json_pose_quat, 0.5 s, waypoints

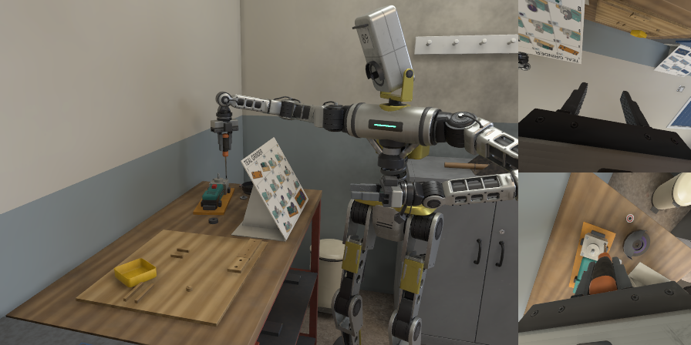R 176 -683 209, -1 -1 -100, -92 39 0, 29. L 409 47 216, 50 -87 0, 87 50 0, 60. Base. Camera 1433 539 584, -74 -61 -27, -63 77 -1
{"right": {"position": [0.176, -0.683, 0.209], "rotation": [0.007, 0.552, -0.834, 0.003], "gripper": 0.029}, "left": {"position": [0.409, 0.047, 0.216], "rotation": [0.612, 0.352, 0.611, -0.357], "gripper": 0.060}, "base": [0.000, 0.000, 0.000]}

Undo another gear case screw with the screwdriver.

{"right": {"position": [0.175, -0.684, 0.207], "rotation": [-0.002, 0.921, -0.389, 0.007], "gripper": 0.000}, "left": {"position": [0.409, 0.046, 0.216], "rotation": [0.612, 0.352, 0.613, -0.355]}}
